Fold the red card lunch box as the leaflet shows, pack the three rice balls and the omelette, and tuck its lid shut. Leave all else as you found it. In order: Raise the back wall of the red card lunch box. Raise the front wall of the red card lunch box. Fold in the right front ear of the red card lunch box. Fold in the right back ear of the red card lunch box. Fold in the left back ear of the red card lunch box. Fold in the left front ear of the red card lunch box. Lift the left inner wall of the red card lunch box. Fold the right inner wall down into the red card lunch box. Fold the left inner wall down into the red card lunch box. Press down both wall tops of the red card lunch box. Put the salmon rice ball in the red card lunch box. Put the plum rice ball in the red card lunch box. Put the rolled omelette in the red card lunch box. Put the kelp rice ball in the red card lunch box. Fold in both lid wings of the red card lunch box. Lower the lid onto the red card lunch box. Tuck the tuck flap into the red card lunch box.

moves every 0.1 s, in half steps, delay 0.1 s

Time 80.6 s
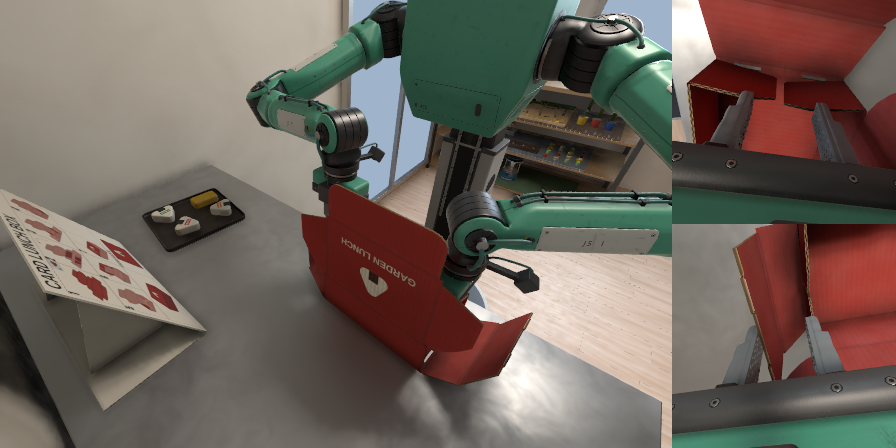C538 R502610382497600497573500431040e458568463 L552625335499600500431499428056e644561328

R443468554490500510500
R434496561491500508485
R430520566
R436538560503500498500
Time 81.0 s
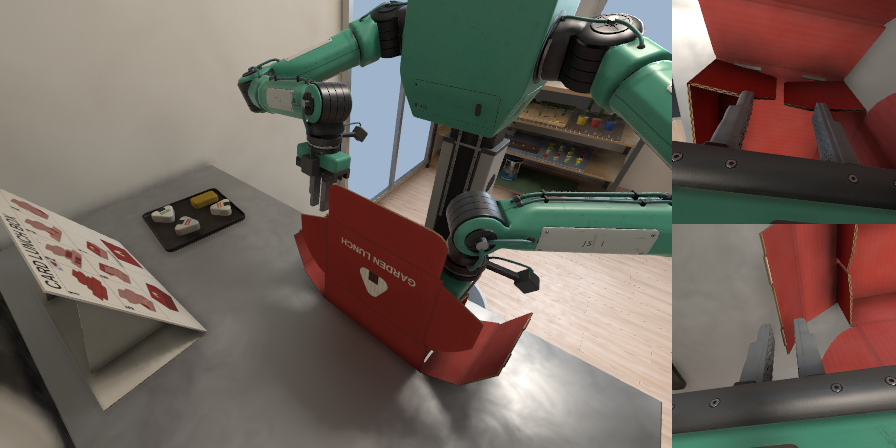C538 R491603393490599489573500431020e450564478 L552625335499600500431499428056e644561328

R449558548509500492500
R464574534513500490500e498516540
R480588521513500490500
R492588507512500489500
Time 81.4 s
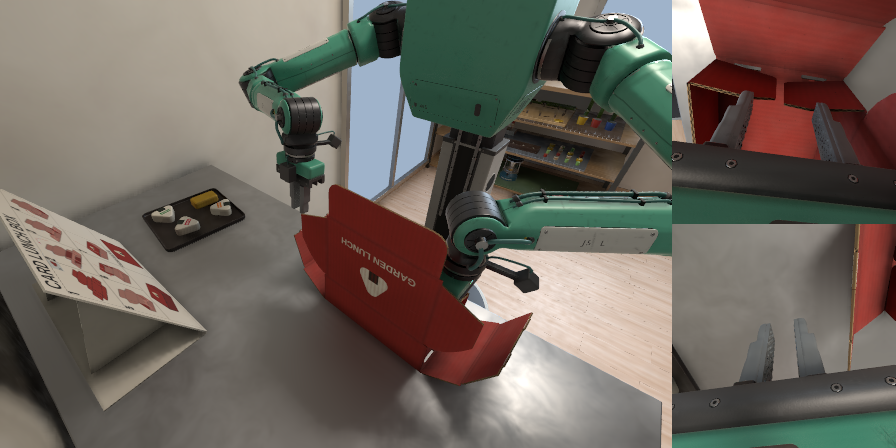C538 R479615403494600494573500431020e448567492 L552625335500600499431499427056e644561328

R501558502508500493500
R503520501503500498500
hold
R500498500
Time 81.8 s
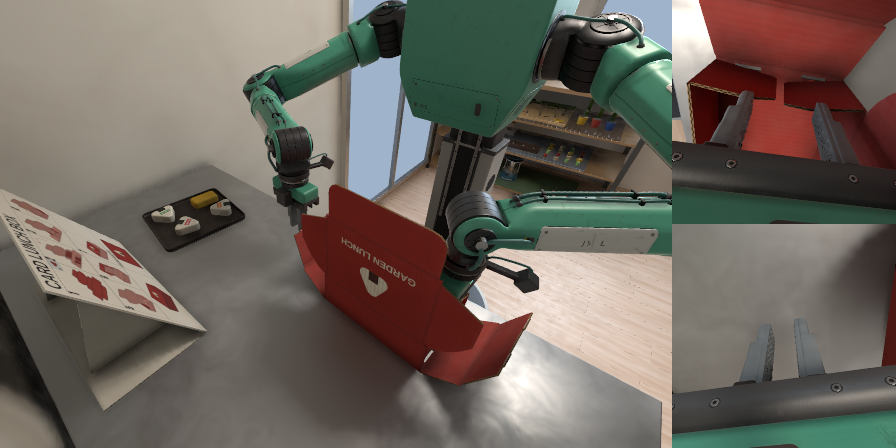C538 R478628405500600500573500431020e450571493 L552625335500600499431499427056e644560328

R502498496
R518498483
R537498467499502498527
R548498456493502492500
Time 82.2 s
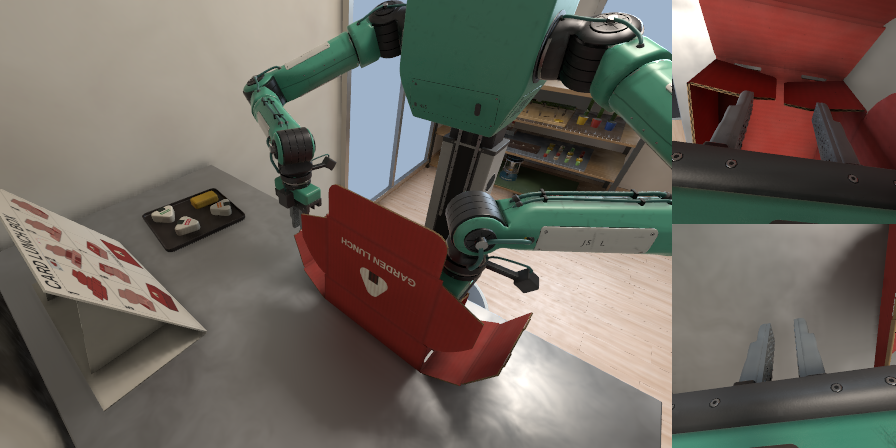C538 R482628401500600500572499431025e451573488 L552625335500600499431499427056e644561328

R549496453488500486538
R547494457478500478500
R543494463470500469505e506524522
R538494469466500464500e506528538
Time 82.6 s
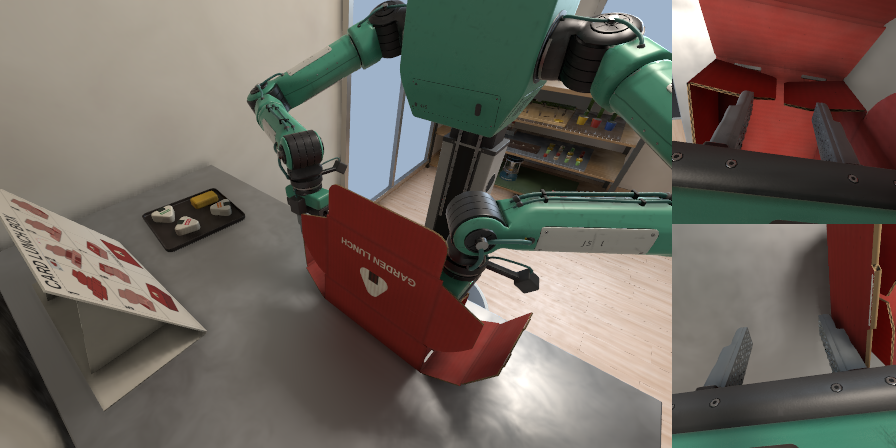C538 R491627392513598488571483432069e453576486 L552625335500600500431499427056e644560328

R537492467464500461500e510536545
R537492467464500461500e516540539
R539492464466500464503
R541492463478500478500
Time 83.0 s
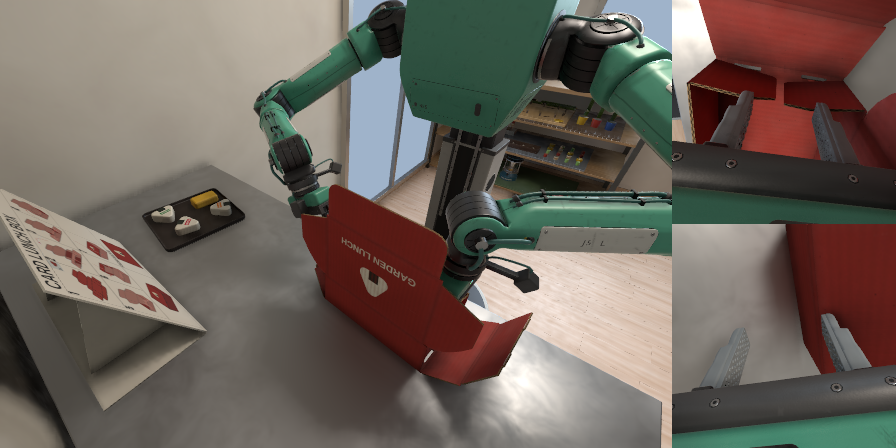C538 R498626385538585463561447441071e455583494 L552625335500600499431499427056e644561328

R542494462
R537496467501500502500
R529498474507500508500
R523496480511500512500
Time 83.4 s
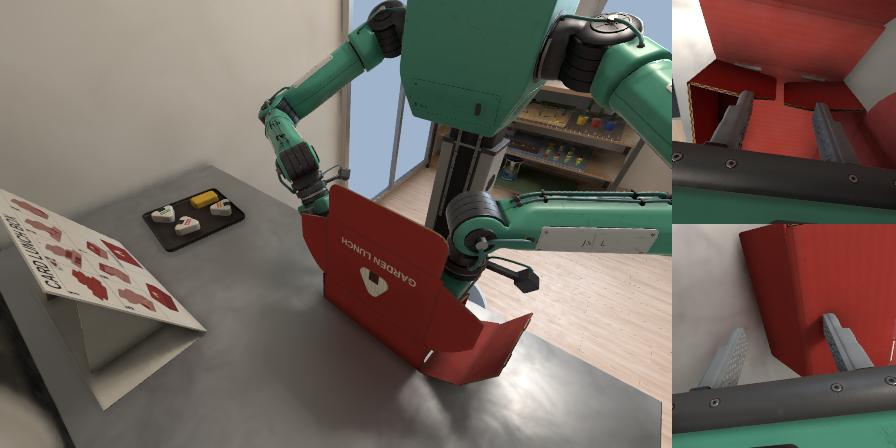C538 R506625378543581459558441444071e459587490 L552625335500600499431499427056e644560328

R523496480513500515500
R523500480517500518500
R522502483519500521500
R516510488525500527500
